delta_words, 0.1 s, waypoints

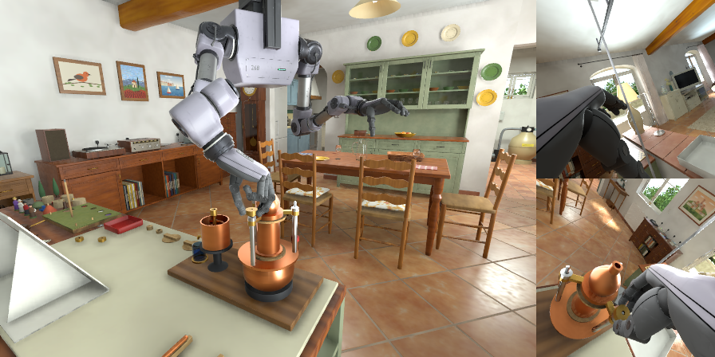R -38 202 532, 0 100 0, 100 0 9, 21, tips 15 27 125, 22 64 126, 5 62 126, -11 40 66, -27 38 59. L 406 41 923, 9 71 -70, -47 65 59, 96, tips 15 12 123, 26 -105 124, 5 -106 125, -16 -106 122, -40 -102 103. Base. Camera 467, 0 25 97, 100 1 0

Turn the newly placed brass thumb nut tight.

R down 1 near 1 tipaway 0 close 16t501512497i499493498m500497498r500500497l500500497 L right 0 tipaway 0 B500500500
